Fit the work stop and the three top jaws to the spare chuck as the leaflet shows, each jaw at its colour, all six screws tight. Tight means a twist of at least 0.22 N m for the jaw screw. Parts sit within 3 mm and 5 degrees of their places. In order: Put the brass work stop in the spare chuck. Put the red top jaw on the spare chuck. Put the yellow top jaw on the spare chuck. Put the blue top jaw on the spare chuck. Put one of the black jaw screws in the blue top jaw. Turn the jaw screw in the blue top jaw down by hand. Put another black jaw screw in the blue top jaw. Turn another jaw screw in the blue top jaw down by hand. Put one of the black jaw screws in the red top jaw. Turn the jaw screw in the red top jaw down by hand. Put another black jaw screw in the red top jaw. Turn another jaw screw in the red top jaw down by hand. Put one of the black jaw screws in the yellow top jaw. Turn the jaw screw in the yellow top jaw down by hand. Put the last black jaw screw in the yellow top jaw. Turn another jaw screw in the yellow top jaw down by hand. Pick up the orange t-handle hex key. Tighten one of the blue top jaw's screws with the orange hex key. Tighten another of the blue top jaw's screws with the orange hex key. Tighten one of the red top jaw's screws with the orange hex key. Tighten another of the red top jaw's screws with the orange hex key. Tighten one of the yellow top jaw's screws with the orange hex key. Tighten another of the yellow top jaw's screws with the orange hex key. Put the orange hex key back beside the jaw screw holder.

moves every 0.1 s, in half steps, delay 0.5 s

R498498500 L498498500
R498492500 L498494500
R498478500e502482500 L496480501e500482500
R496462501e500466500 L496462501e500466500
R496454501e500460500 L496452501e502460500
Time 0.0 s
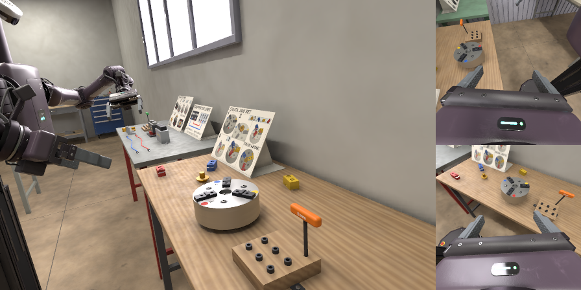C515 R430541383551555566583488446110e317503352 L405533512518553417402510485110e324516598

R496460501e502464500 L496460501e504466499
R498464502e502464500 L498466500e502464500
R498472502e502466500 L498474500e498466500
Re502480500 L498488502e498480498
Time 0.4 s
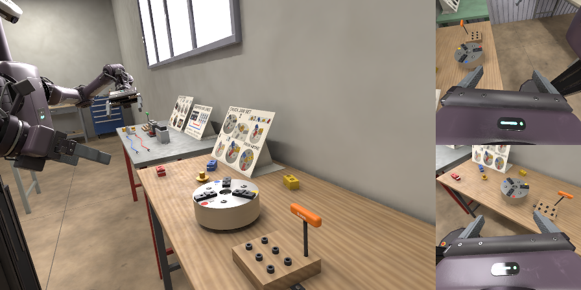C515 R430538383551555566583488446110e317502352 L405530512518553417402510485110e324515598

hold
R498500500
hold
hold
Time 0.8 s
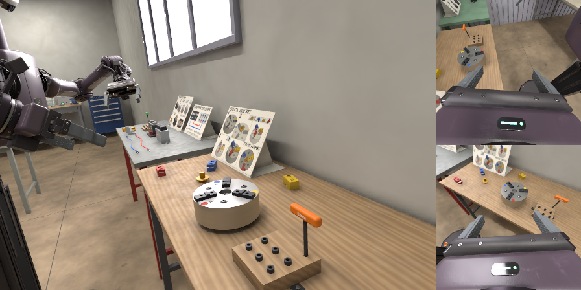C515 R430530383551555566583488446110e317493352 L405522511518553417402510485110e324506598

B500499500
B503495502
B507489506
B511482510
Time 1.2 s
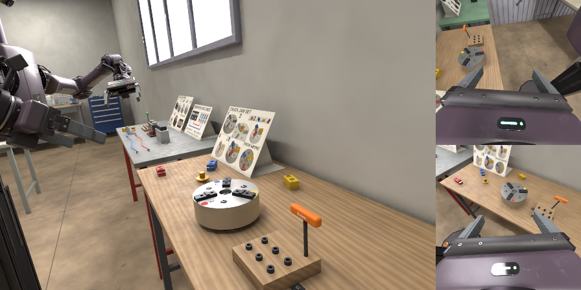C515 R430529383551555566583488446110e317491352 L405521512518553417402510485110e324504598

B514474513
B518467516
B522462519
B525457522
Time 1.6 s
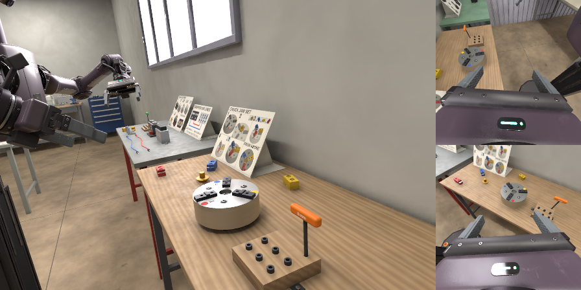C515 R431529383551555566583488446110e318491351 L405520512519553417402510484110e324504597

B528453524
B531448527
B532445528
B534442530
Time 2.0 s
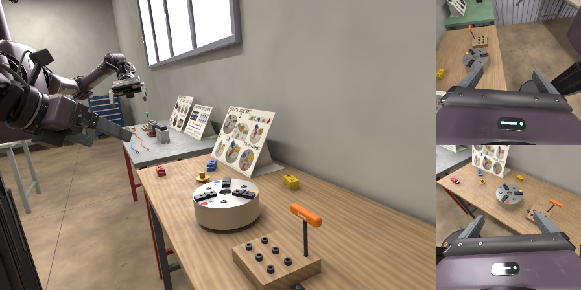C515 R445529378548555568586488450110e332491343 L414521506522553418403510480110e329504589

B535441530
L498498498 B536440531
B535440531
B535440531
